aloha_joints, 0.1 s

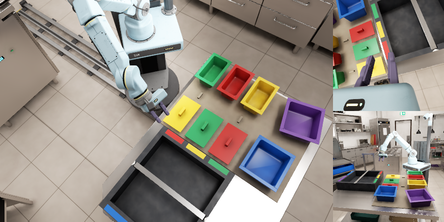R joints -138 -42 -130 99 -2 13 132, 692 -3 225, 63 40 -67, 54 -84 0, 32. Torso joints 557. Camera 1095 -10 1081, -45 4 -89, 20 98 -6
[-2.413, -0.733, -2.267, 1.736, -0.038, 0.235, 2.301, 0.45, 0.557]

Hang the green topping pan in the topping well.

[-2.395, -0.594, -2.245, 1.879, 0.039, 0.174, 2.375, 0.45, 0.557]
